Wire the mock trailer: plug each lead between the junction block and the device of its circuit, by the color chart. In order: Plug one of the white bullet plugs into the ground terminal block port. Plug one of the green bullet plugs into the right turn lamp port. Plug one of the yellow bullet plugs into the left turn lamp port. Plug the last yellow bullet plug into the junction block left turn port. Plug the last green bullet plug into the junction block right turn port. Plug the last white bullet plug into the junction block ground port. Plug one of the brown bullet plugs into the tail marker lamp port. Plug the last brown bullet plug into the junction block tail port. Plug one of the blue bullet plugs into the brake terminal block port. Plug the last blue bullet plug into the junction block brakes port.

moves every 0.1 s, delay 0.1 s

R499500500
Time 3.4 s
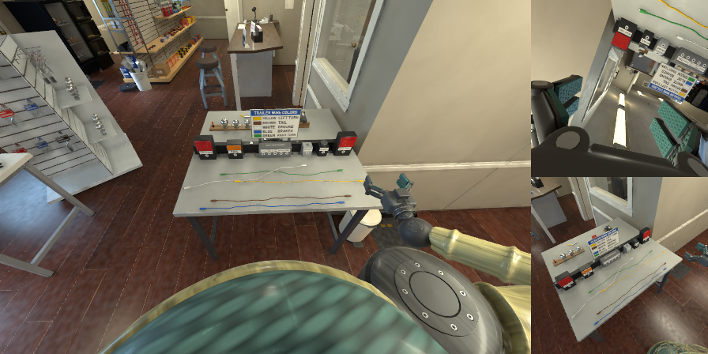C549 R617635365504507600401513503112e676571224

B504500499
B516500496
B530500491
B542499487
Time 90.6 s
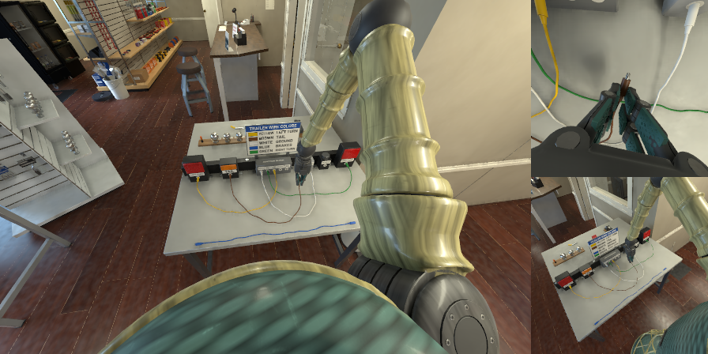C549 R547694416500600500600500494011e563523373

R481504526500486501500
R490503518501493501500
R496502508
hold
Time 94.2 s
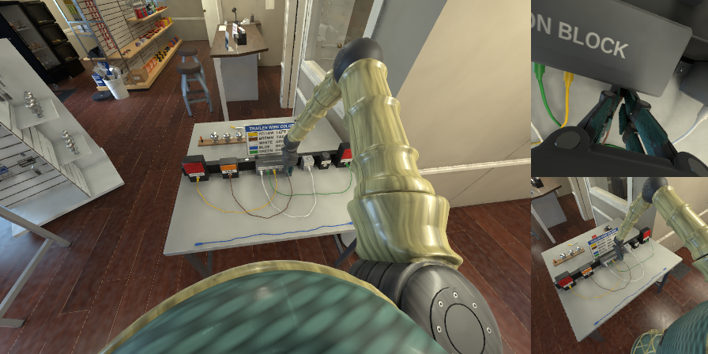C549 R536702438500600500599500513011e561541380

hold
hold
hold
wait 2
R500499499
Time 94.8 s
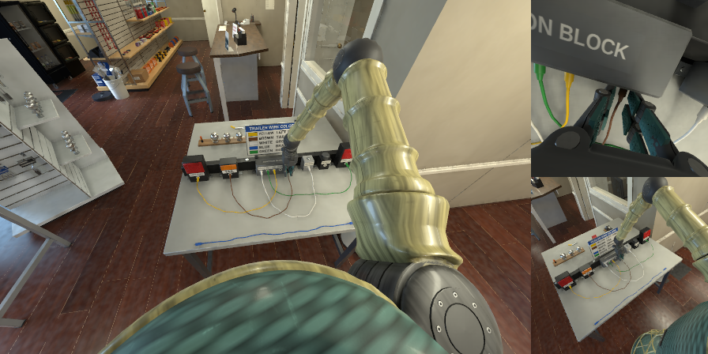C549 R536702439500600500599500513022e561541380

hold
R500500499
R500500499
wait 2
R503489495
R508479488500502500506
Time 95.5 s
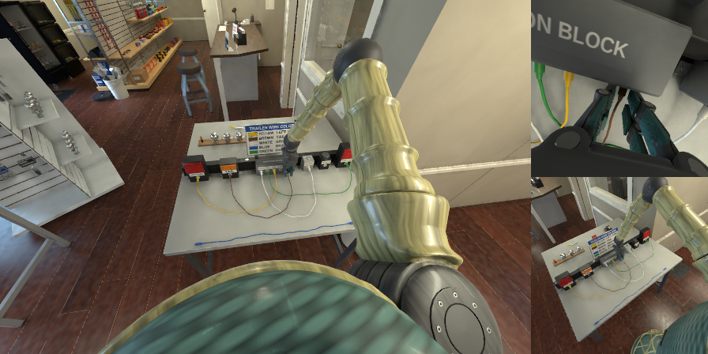C549 R536701438500600500599500513022e561541380

R519479476500511500500
R529485464500520500517
R535492459500523500500
R538496457500525500515
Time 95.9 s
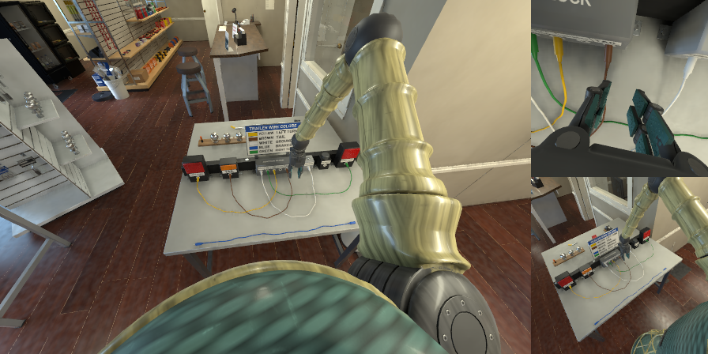C549 R546694426500600500600500493041e564529376

R539498456500526500500
R539498456499526500508
R538497456499525500500
R538497456500525500500
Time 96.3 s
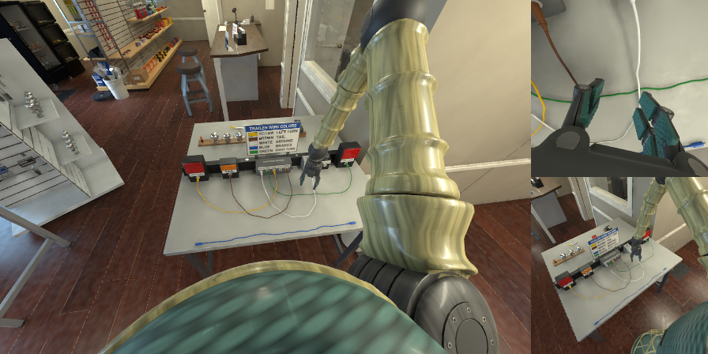C549 R563693407499600500589501455060e568520371

R538498456500525499500
R538498456499525499500
R538498456499525500500
R539498456499526500500
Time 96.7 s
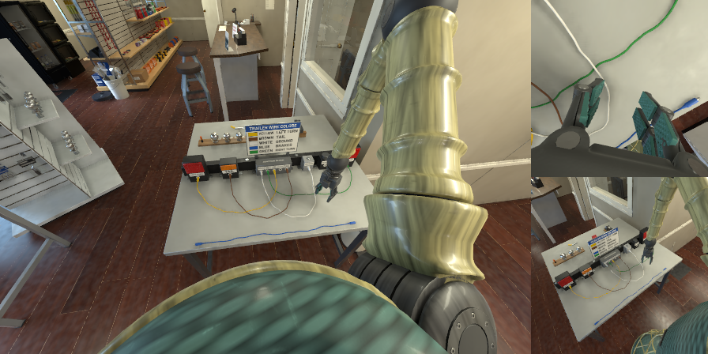C549 R580692387500600500565500424060e576515366

R539500456499526500500
R537502457500525500500
R534508460500523499500
R530513465499521499500
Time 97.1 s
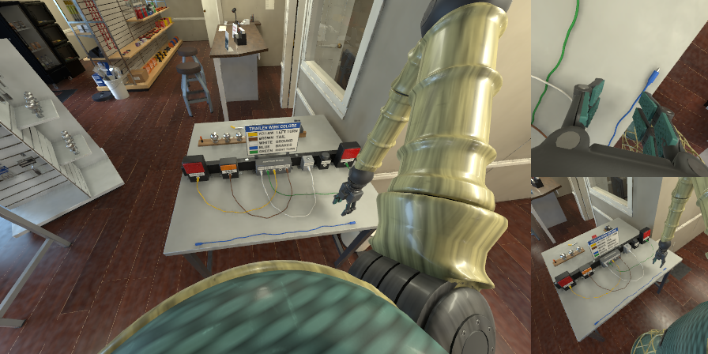C549 R597692368499600501531501405060e592514360

R522514474499514500500
R513511484500506500500
R506505492500502499500
hold
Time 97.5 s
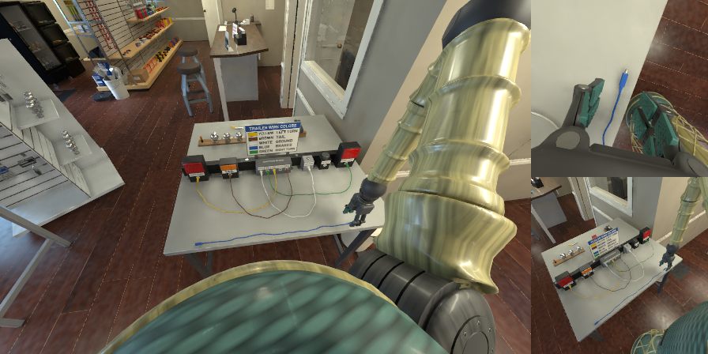C549 R606698358500600500513500401060e605519357

hold
hold
hold
R500510501500499500460
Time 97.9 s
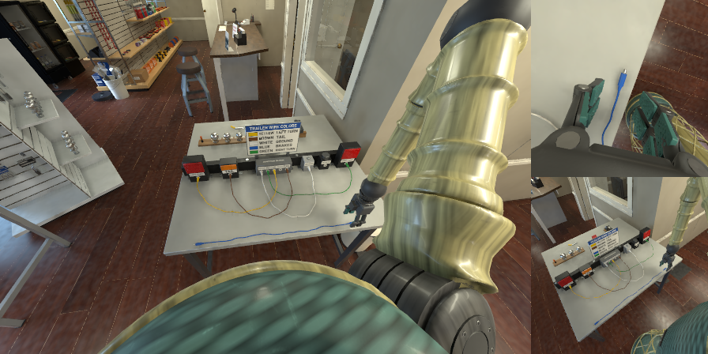C549 R606698358500600500513500401060e605519358

R499519501
R499520501
R499517501
R500513500
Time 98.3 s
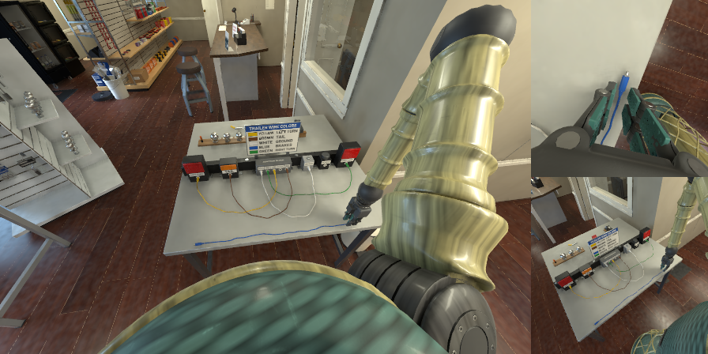C549 R606705359500600500514500401020e605525360

R499510499e502511504
R499505499e500506503
Re500502501
hold
